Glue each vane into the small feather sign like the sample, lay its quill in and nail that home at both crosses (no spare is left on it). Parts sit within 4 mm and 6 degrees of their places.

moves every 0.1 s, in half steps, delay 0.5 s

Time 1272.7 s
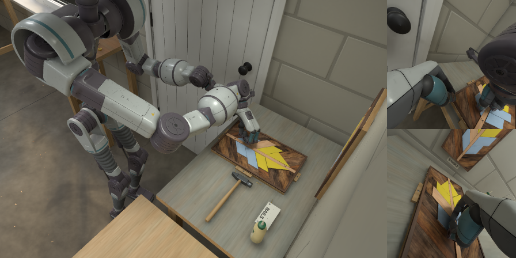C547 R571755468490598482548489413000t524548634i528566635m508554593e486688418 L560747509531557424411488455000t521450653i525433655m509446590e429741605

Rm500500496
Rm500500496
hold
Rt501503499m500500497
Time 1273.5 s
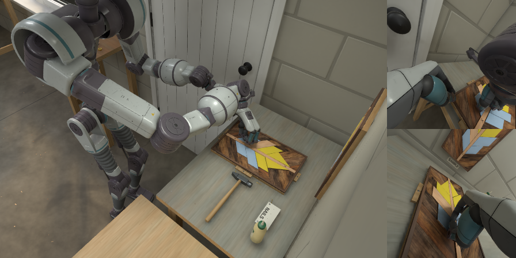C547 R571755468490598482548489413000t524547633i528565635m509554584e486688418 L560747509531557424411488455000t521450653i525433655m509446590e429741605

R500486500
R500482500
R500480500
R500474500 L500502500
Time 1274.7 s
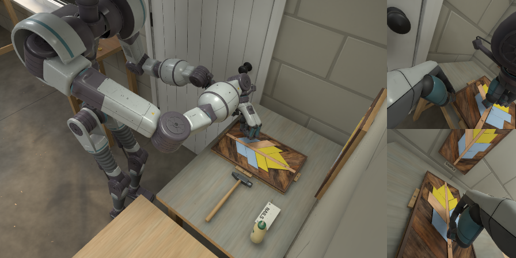C547 R571747468490598482548489413000t524547633i528565635m509555581e487685416 L560747509531556423411488455000t521450653i525433655m509446590e429741605

R482492495526482490500m500500502 Lt501497499
R480492496528480490500m500500503
R480494497530480487500t500501499i500498499m500500503
R482494497530480487500
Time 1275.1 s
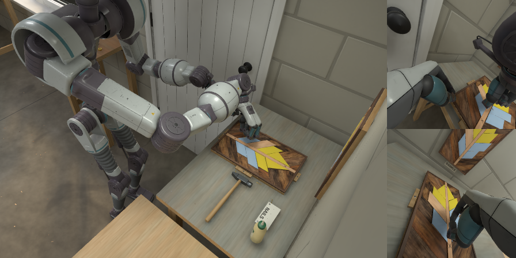C547 R571747468492599485550491414000t524547633i528565635m509555581e485685412 L560747509531556423411488455000t521450653i525433655m509446590e429741605

R484492496530480487500m500500502e445514433
R482494497530480487500e441512436
R482494497530480487500m500500502e438516439 Lm500500499
R484494496530480487500e435516444 Lt501498499i501503499
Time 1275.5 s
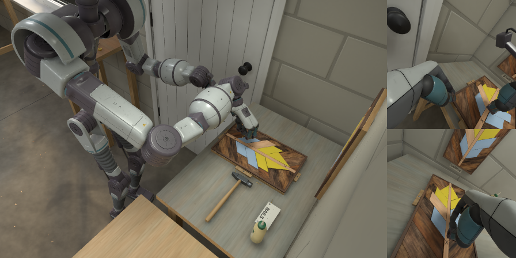C547 R567745468501600503562501421000t524547633i528565635m509555584e475688397 L560747509531556423411488455000t521450653i525433655m509446589e429741605

R482498497530480487500e435518449
R484494496530480487500 Lt500498499
R484496496530480487500
R484496496530480487500
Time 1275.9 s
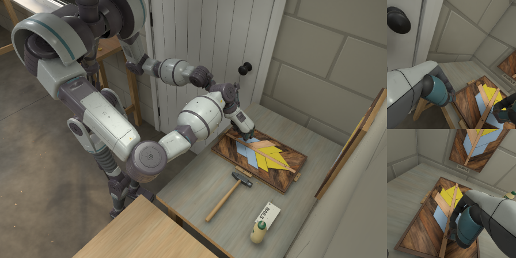C547 R564744468508597524573510433000t524547633i528565635m509555586e464691383 L560747509531556423411488455000t521450653i525433655m509446588e429741605

R484496496530480487500
R485496498530480487500e444506465
R485498498530478487500e449502467 L499500498
R487498498530478487500e454500472 L496504480
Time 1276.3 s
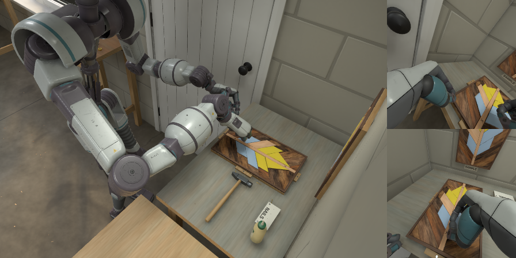C547 R561742469511589544583516447000t524547633i528565635m509555587e451694373 L560747509531556423411488455000t521450653i525433655m509446588e429741605

R487498498530480487500e461494474 L494508460499500502500
R485498498530480487500 L491510440499500504500
R486498496530480487500 L487510427500500506500e511526440
R489498497528482488500 L488510431500500506500
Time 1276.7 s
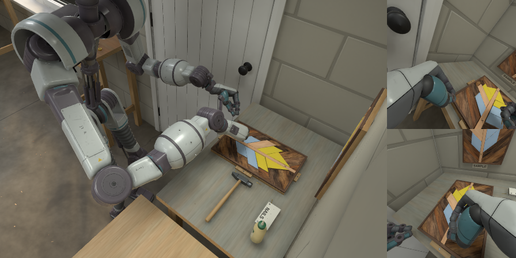C547 R557741469511577563592517464000t524547633i528565635m509555587e439696366 L560747509531556423411488455000t521450653i525433655m509446588e429741605

R493498496524484489500e497478484 L491508442499500504500
R493500498521486492500 L492508450499500504500
R495500497517490493500 L492506459501500504500
R496498499513492494500 L495504468
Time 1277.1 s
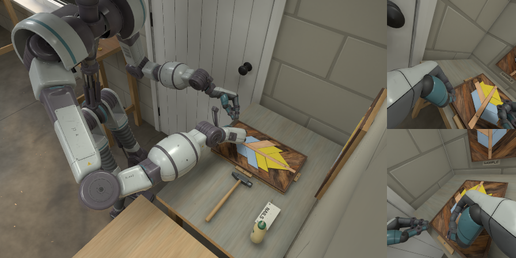C547 R554739470506562579597514482000t524547633i528565635m509555587e433693361 L559749499530557423412486456000t521450653i525433655m509446588e430746595

L497504484
L499502496
L501500502498500501500
hold
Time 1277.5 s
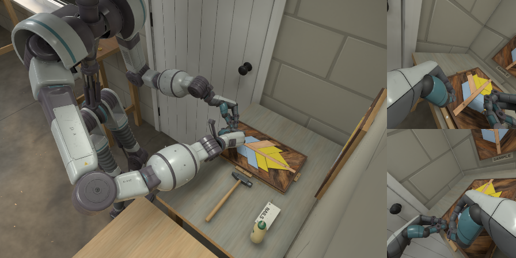C547 R551739470500548588600509495000t524547633i528565635m509555587e432692359 L556751487528557423412482455000t521450653i525433655m509446588e432750584

R500500500 L500500500
R506504500499500498500
R521516508496498495500
R534528515492496494500
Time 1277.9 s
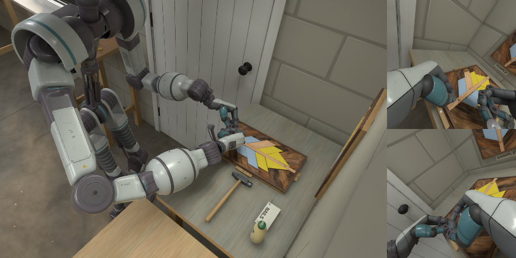C547 R551738470499544590600507498000t524547633i528565635m509555587e430695360 L556751484527558423412482455000t521450653i525433655m509446588e432750582

R538530516491496492500
R531528512492498494500 L501500498
R517526509 L500504492
R508518506 L500504485501500498500
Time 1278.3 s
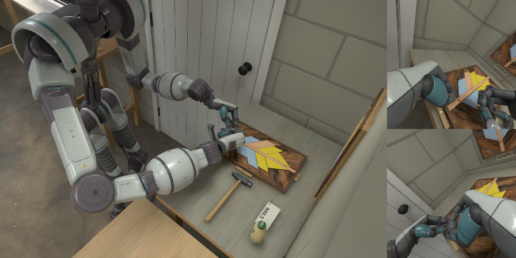C547 R552739470499545589600506498000t524547633i528565635m509555587e432697362 L556751484527557423412482455000t521450653i525433655m509446588e432750582

R501518504499500498500 L499506484
R499518502 L500506485
R499518504 L501504489
R499516504 L502502493499500498500t500498499
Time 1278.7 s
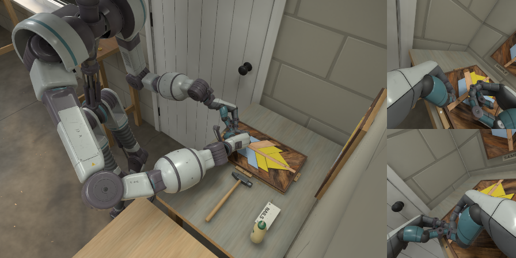C547 R559745473498549587600502501000t524547633i528565635m509555587e437701368 L556751484527557423412481455000t521450653i525433655m509446588e432750582

R501508504e504498501
Re504492499
hold
hold
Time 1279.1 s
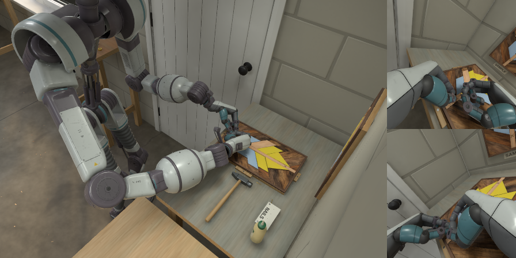C547 R559749474499550587600501501000t524547633i528565635m509555587e436704370 L556753480528558423412483455000t521450653i525433655m509446588e431751579

R498504501 L498504499
R499504498 L498502494
R499502498 L498502494
L499502496
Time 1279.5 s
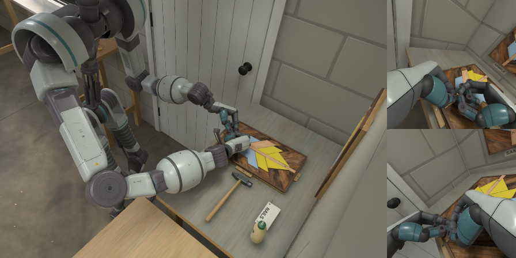C547 R559750474499550587600500501000t524547633i528565635m509555587e437703370 L557752480528557423412483455000t521450653i525434655m509446588e431751578

hold
hold
L501502498i500502500e508500506
Le507500504
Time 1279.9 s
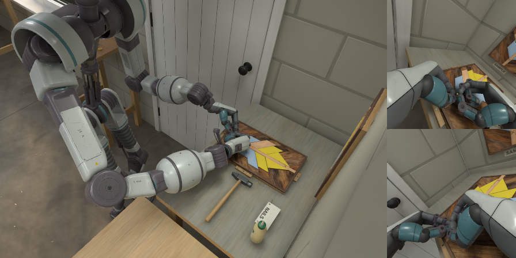C547 R559751474499550587600501501000t524547633i528565635m509555587e436704370 L556753479528557423412483455000t521450653i525434655m509446588e431751578

L501502498
Ri500499500
Rt500501500
Rt500499500i500501500
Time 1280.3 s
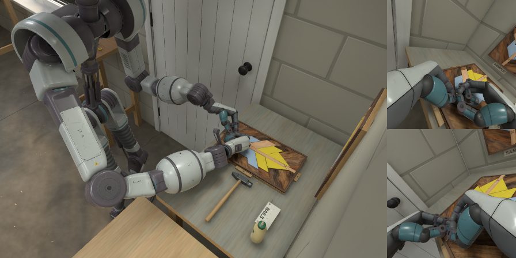C547 R559751474499550587600501501000t524547633i528565635m509555587e437704370 L556753479528557423412483455000t521450653i525433656m509446588e431751578

Rt500497500i499505500m500500502
Rt500494500i499508500m500500503
Rt500491501i499509500
Rt500491501m500500503 L502500499i500501500
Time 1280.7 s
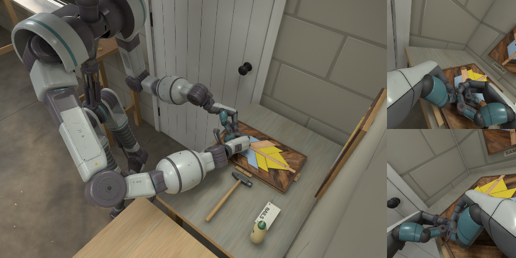C547 R559751474499550587600501501000t524547633i528565635m509555587e437704370 L556753479528557423412483455000t522450653i525433656m509446588e432751578

Lt499498500i500502499
Rt501495500m500500502
Rt501497501 Lt500497500
Rm500500501
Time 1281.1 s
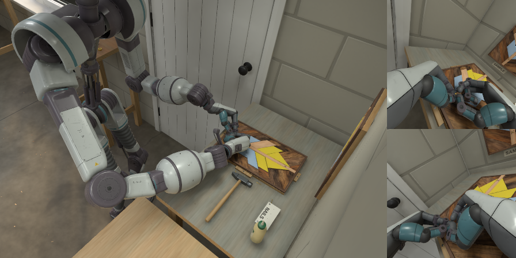C547 R559751474499550587600501501001t524542633i527573635m509554590e437704370 L556753478528557423412483455000t522449652i525435655m509446588e432751578

Rt500500501
Rt500501500 Li500503499
hold
Rt500502500
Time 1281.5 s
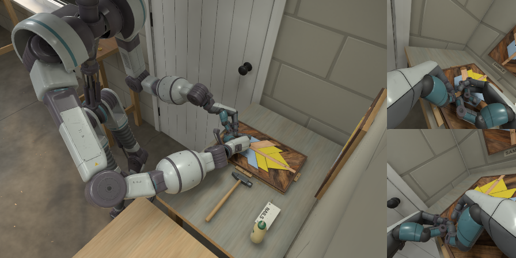C547 R559751474499550587600501501009t524535633i527576635m509554592e437704370 L556753479528557423412483455000t522449653i525436655m509446588e432751578

hold
R501498496t500503500
R500492487
R495482475 L501500502
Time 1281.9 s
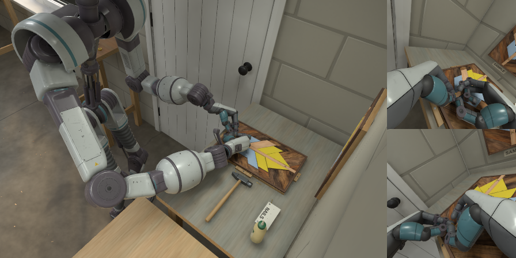C547 R559751474499550587600501501009t524536633i527576635m509554593e437704370 L556753479528557423412483455000t522448653i525435655m509446588e432751578

R489474464t500502500
R487474462 Lt500497499
R488478466
R492486481
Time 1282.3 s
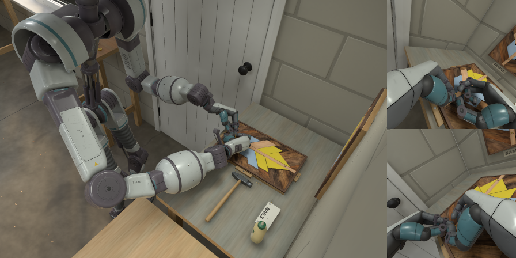C547 R559750473499550587600501501006t524538633i527576635m509554593e436703370 L556753479528557423412483455000t522449653i525435655m509446588e432751578

hold
hold
hold
hold
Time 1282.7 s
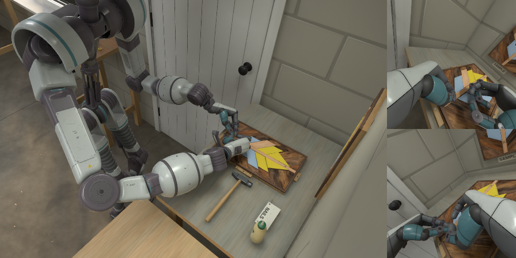C547 R557745466499550587600500501005t525540633i527576635m509554593e432701365 L556753479528557423412483455000t522449653i525435655m509446588e432751578

Rt500497505i499505506m500500505
Rt500482516i497522517m499505525
Rt501463520i500541519m498531551
Rt499456513i507543510m498558552
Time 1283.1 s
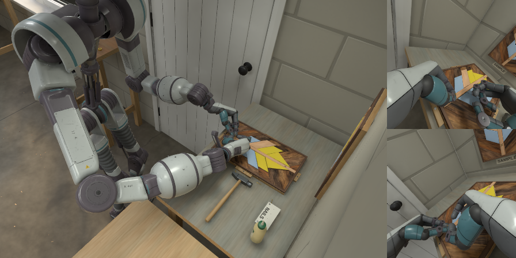C547 R556744465499550587600501501004t525540633i527576635m509554593e431701364 L556753479528557423412483455000t522449653i525435655m509446588e432751578

Rt497467503i506529500m500567532
Rt497483498i507512498m503541509 Li501502500
Rt498492498m503521500 Lt500499499i501501500
Rt499497499
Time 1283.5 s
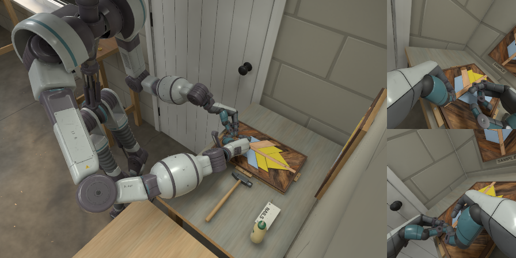C547 R556744465499550587600501501039t525521650i524601654m507561623e431701364 L556753479528557423412483455000t522449653i525435655m509446588e432751578

Lt499502500i500499500m500500501
R499498498t500503501i500499500m500497500 Lm500500502
R497488488494504502500t500506501i500495500m500493500 Lt500499500m500500503
R496480478488508503500t500509501i500493500m500490500 Li499498501m500500503
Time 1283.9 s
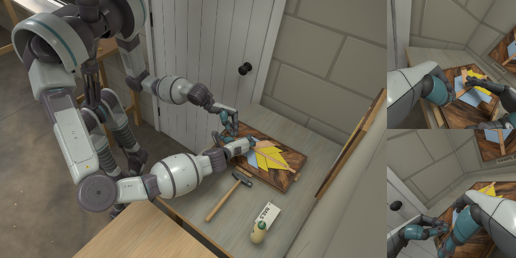C547 R556744465499550587600501501119t522488652i533628654m509625655e431701364 L556753479528557423412483455000t522448653i526435655m509446588e432751578

R494480466481512506500t499510500i501494499m500490500 L499500502
R492490459478514509500t499510500m500490500e512408455 Lt500498499
R490488451473516508500t500511500i500495499m500490500e495434464 Lt500497499i500501499m500500499
R489490449471518509500t500511500i500493499m500489500e481472478 Lm500500498
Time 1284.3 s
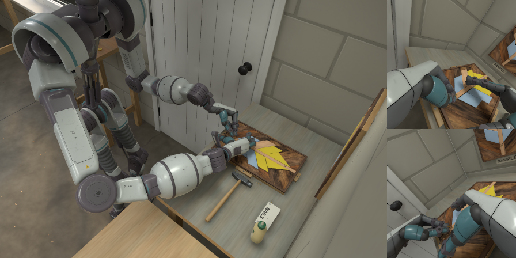C547 R556744464500551586600501500114t522490653i533622656m509626654e431698363 L556753479528557423412483455000t521450653i526437655m509446590e432751578

R490492447471518509500t500511500i500490500m500489500e475492485 Lt500497500i500503499m500500498
R493490442471518509500t500511500i500490500m500489500e478494488 Lm500500498
R492496438471520509500t500510500i500489500m500489500e482490489
R491498436471520509500t500510500i500489500m500489500
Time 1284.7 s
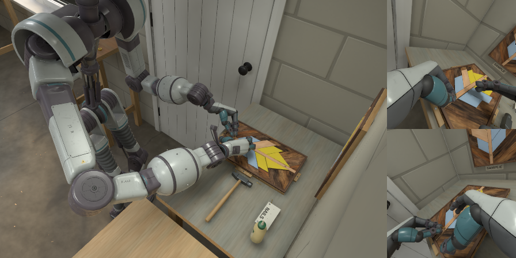C547 R555741455505564577599505489091t521503653i534615655m509613654e432682354 L556753479528557423412483455000t521449652i525435655m509446591e431751579

R489502436471518509500t500509500i500489500m500490500
R491504442471518509500t500509500i500490500m500495500 Lt500498499i500502499
R492506452469518509500t500502500i500495500m500497500
R494506460469518509500t500502500i500496500
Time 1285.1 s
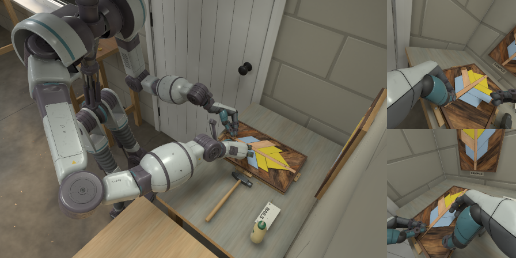C547 R553740442511579560596506473063t521516653i534602655m509598654e427680351 L556753479528557423412483455000t521448653i525435655m509446589e432751579

R495506462469518509500i500499500m500498500e525488505 Li500503500
R495506462469518509500t500499500i500499500m500499500
R494508460471518509500t500501500i500499500
R494512458472518510500t500502500
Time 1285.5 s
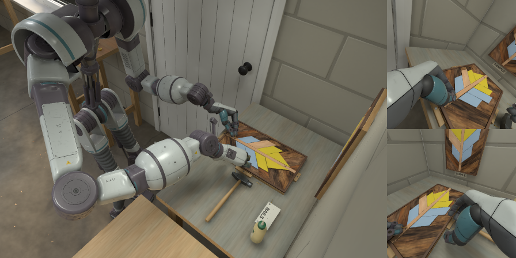C547 R552741428514590541591505459043t521526653i534590655m509589654e426678350 L556753479528557423412483455000t521448653i525435655m509446588e431751579

R494512458470518511500
R494510460472518510500e533492513
R496512466476516509500
R498508473481510506500
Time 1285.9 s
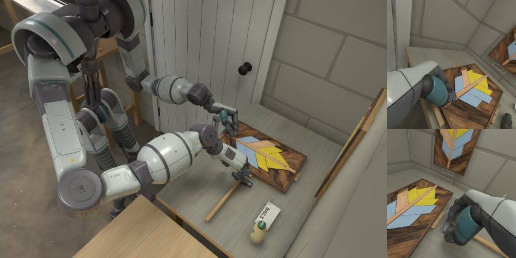C547 R550742419513597519584499446042t521526653i534588655m509588654e430676351 L556753479528557423412483455000t521448653i525435655m509446588e431751579

R498508486489506505500 Lm500500499
hold
hold
R501522498498496501500
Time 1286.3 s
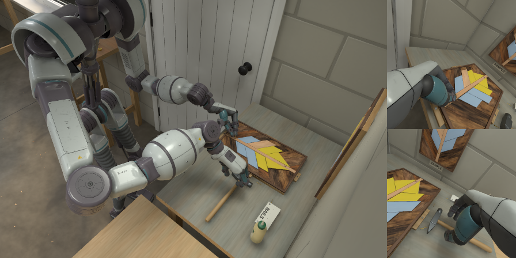C547 R549744409509600499576492436039t521528653i534587655m509588654e435675353 L556753479528557423412483455000t521448653i525435655m509446588e431751579

R503542495
R505550494500496500500
R505538496e499510504
R501530498500498500500e501506502
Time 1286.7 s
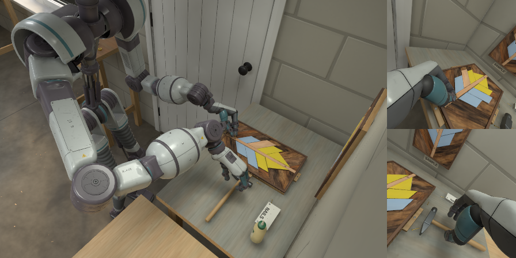C547 R549745407507600494575491434039t521528653i534587655m509588654e437675354 L556753479528557423412483455000t521448653i525435655m509446588e431751579

R500522500e501506502
hold
R500510500t501501500i500498500m500498500
Rt501504500i500495500m500495500
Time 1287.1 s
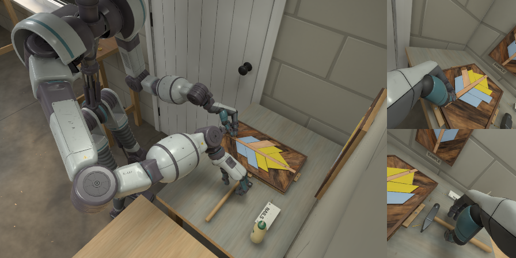C547 R550754406507600493576491436039t521528653i534587655m509588654e437679355 L556753479528557423412483455000t521448653i525435655m509446588e431751579

Ri500495500
Ri500495500m500495500
Rt501504500i500495500m500495500
Rt501504500i500495500m500495500
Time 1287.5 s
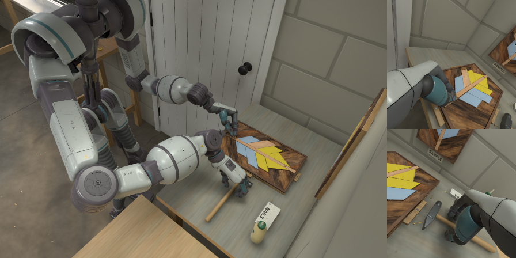C547 R550756406506600493577491436037t521529653i534587655m509587654e437679355 L556753479528557423412483455000t521448653i525435655m509446588e431751579

Rt501505500i500494500m500495500
Rt501505500i500494500m500495500
Rt501506500i500494500m500495500
Rt501507500i500499500m500500499
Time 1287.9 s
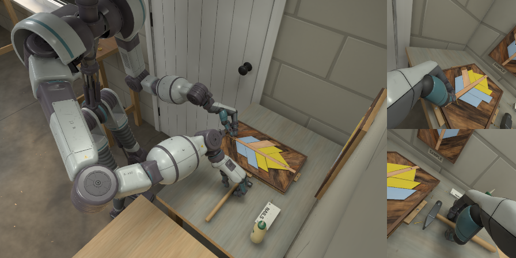C547 R550756406506600494577491437029t520531653i534580655m509581654e437679355 L556753479528557423412483455000t521449653i525434656m509446588e431751579

Rt501508500m500502500 Li501504499
Rt501508499
Rt501509499 Li501503499
Rt501509499 Lt500499499m500500501
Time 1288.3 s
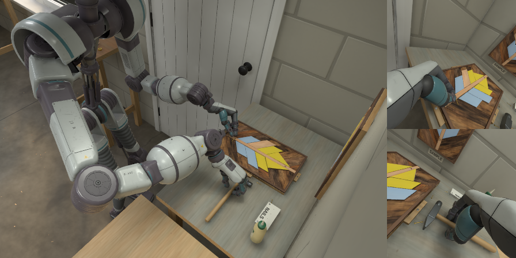C547 R550756406506600494577492437022t520532654i534574655m509575655e437679355 L556753479528557423412483455000t521449653i525434656m509446588e431751579

Lt500498499
Rt501506500
Rt500503500
Rt501509497i499494498m500496498
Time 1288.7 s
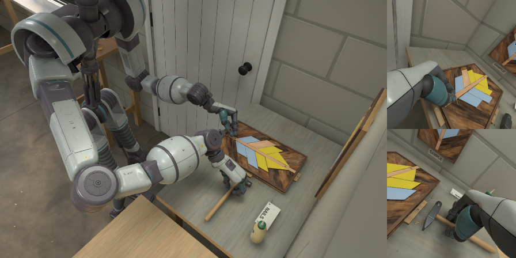C547 R550756406506600494577491437018t521537654i534574655m509576655e437679355 L556753479528557423412483455000t521449653i525433656m509446588e431751579

Rt502521492i498489496m499490496 Lm500500499
Rt504532486i497483493m499485493
Rt505534485i497482493m499485493
hold
hold
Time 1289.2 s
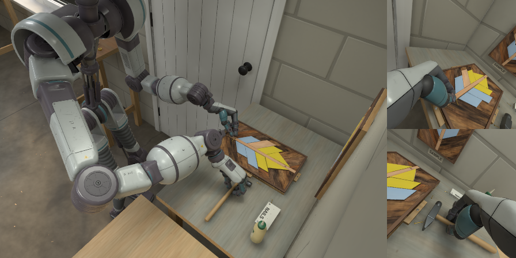C547 R550756406506600494577491437013t521542654i534574655m509576655e437679355 L556753479528557423412483455000t521450653i525433655m509446588e431751579

hold
R500482500 Lt501498499
R501458504
R504442513506506507500
R501444525515512514500e526474505
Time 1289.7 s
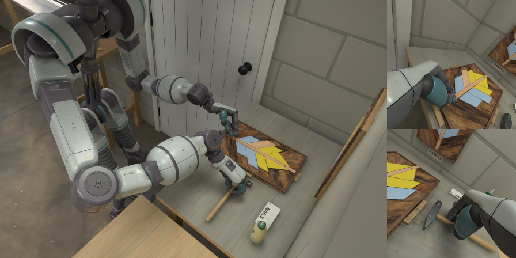C547 R550756406507600493577491436006t521546652i533572654m509573653e437680355 L556753479528557423412483455000t521450653i525433655m509446588e432751579

R500446535518514520500e534476511
R501446539521516521500e539480513
R500452544521518523500e541486519
R500456544521518523500e542490521 Li500502500
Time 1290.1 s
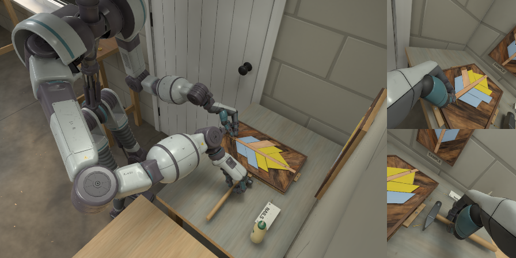C547 R550749407505600495576493435006t521546652i533572654m509573653e438677355 L556753479528557423412483455000t521450652i525434655m509446588e432751579

R501458546523518522500e540492523
R501470546523518522500
R500476544525518520500
R499482538526518517500
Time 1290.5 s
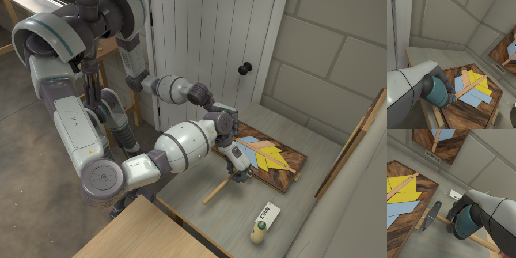C547 R549739416491599510567514427006t521546652i533572654m509573653e445673358 L556753479528557423412483455000t521450652i525434655m509446588e431751579

R498490536528518517500
R498496536528516517500
R499498540527516515500
R499502540527518515500
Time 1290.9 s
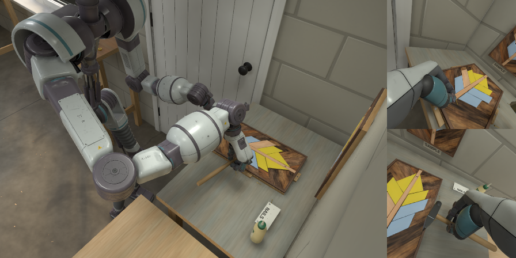C547 R549731426478593528553536423006t521546652i533572654m509573653e452673362 L556753479528557423412483455000t521450652i525433656m509446588e432751579

R497504538527518515500
R496504537525518515500
R496504537527516515500
R498506536529516512500e495528512
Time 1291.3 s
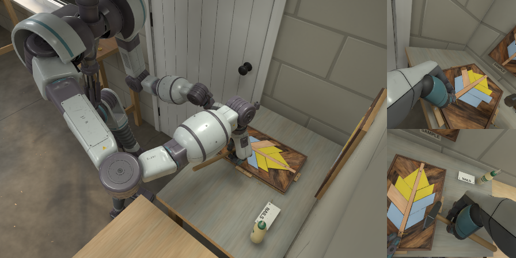C547 R548730435472582550538557427006t521546652i533572654m509573653e455678366 L556753479528557423412483455000t521450652i525433656m509446588e432751579

R496510537528518510500e488532510
R497508538529518508500e484536511
R495510539529518508500
R494510537531518507500
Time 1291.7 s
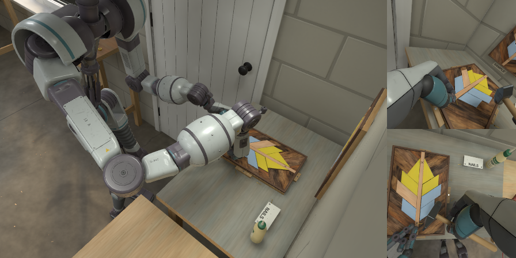C547 R547730444471567568522574436006t521546652i533572654m510573653e455684370 L556753479528557423412483455000t521450652i525433656m509446588e432751579

R495512533531518507500
R495514531529516508500
R495516526523512506500t504531486i497482493m498485493
R497520524514508504500
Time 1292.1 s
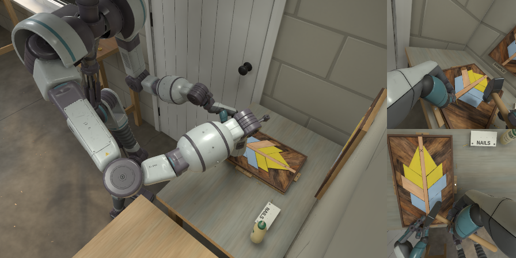C547 R547731453477549584508587452006t521546652i533572654m510573653e452692372 L556753479528557423412483455000t521450652i525433656m509446588e432751579

R497524524507504502500
R498526521502502499500
R498520513
hold
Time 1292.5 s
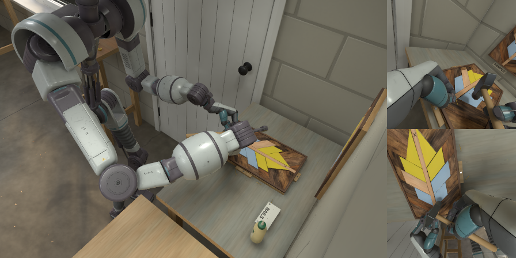C547 R546734460485530594499595470006t521546652i533572654m509573653e447701375 L556753479528557423412483455000t521450652i525433656m509446588e432751579

hold
hold
R501480483 L499494504
R504464470498498499500 L499486511
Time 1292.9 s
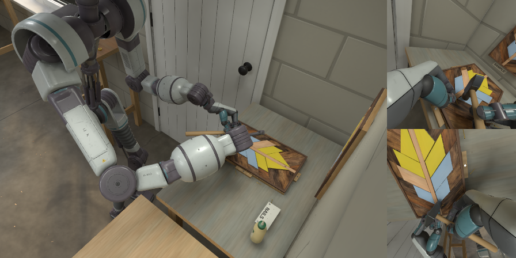C547 R545738465487527595497596473006t521546652i533572654m508573653e446704377 L556753479528557423412483455000t521450652i525433656m509446588e432751579

R504462465486492496500 L499480517
R502476470475486495500 L495484526
R505482467471482492500 L495482533
R506484465469480493500 L496482535
R505488461469480493500 L497482532
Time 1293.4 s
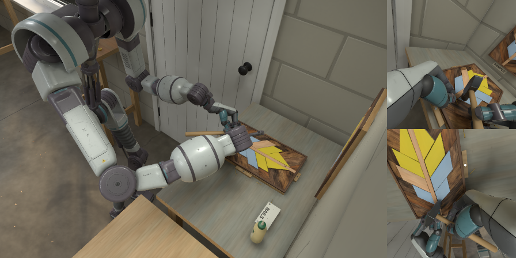C547 R546736462487527595497596473006t521546652i533572654m508573653e446702375 L556752480528557423412483455000t521450652i525433656m509446588e432751579

R505488459468482491500 L498484528
R505490459468482491500 L499492517
R503490460469482488500
R503492462471482486500e507460481 L498500501
